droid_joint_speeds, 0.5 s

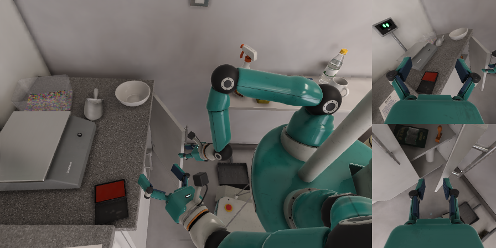R joints -12 79 119 40 -70 166, 497 -119 192, 69 -27 -67, -31 -95 7, 42. L joints 26 24 138 115 66 -26, 508 186 536, 80 -60 -7, -57 -70 -44, 96. Torso joints 488. Camera 396 442 1048, 12 -64 -76, -97 -24 5

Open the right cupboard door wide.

[-0.14, 0.18, -0.90, 0.90, 0.25, -0.37, 0.56, 0.00, 0.00, 0.00, 0.00, 0.00, 0.00, 0.00, 0.000]
